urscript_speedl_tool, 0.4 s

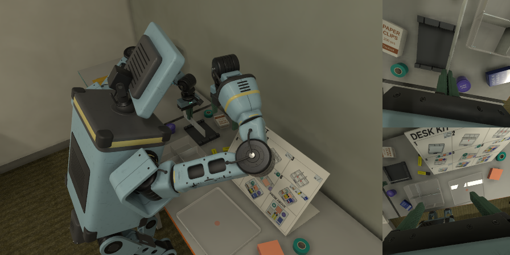R 83 631 792, 0 100 0, 53 0 -85, 110. L -63 899 1151, 0 100 0, -85 0 -52, 1. Base. Camera 1012, -4 65 76, 100 6 0

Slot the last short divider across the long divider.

speedl(in_tool([0.000, 0.000, 0.000, 0.00, 0.00, 0.00]), a=5) # right
rq_move(0) # right
speedl(in_tool([0.080, 0.040, -0.047, 0.00, -0.01, 0.55]), a=5) # left
rq_move(255) # left
set_base([0.000, 0.000, 0.000])
